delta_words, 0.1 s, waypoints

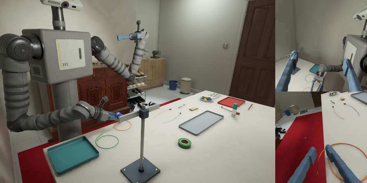R -111 451 872, 62 46 64, 69 7 -72, 26. L -62 -18 1073, -41 7 -91, -91 10 41, 124. Camera 481, 1 31 95, 100 -2 0

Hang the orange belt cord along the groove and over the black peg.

R left 31 down 4 away 9 tipaway 2 cw 7 L right 0
